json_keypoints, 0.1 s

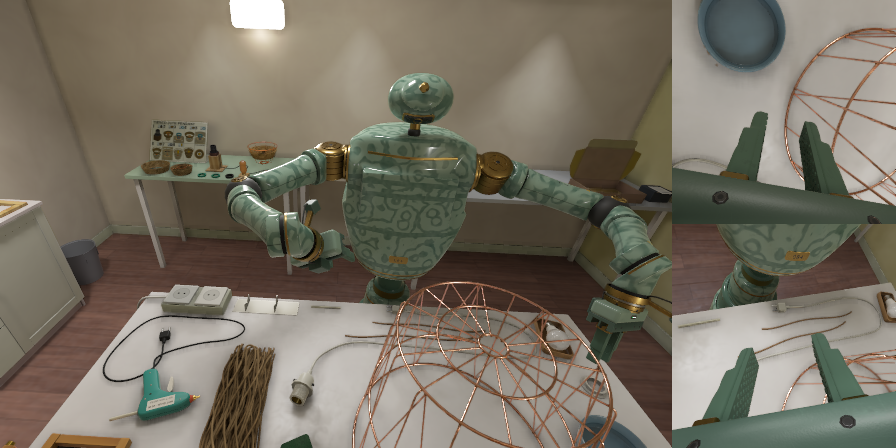R 391 -167 347, -61 44 -66, 8 87 49, 48. L 477 404 232, 31 -13 -94, 43 -87 26, 30. Base. Camera 988 -114 794, -86 -9 -51, -13 99 3
{"right": {"points": [463.8, -219.3, 426.4, 388.1, -196.5, 330.0, 393.7, -137.6, 363.4]}, "left": {"points": [440.3, 419.2, 345.7, 487.6, 382.4, 238.8, 466.5, 425.5, 226.1]}, "base": [0.0, 0.0, 0.000]}

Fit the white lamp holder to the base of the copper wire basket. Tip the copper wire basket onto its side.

{"right": {"points": [473.0, -233.8, 402.9, 381.7, -190.9, 329.5, 398.2, -139.3, 370.6]}, "left": {"points": [446.6, 402.8, 372.9, 495.1, 363.4, 267.5, 476.8, 407.5, 254.3]}}
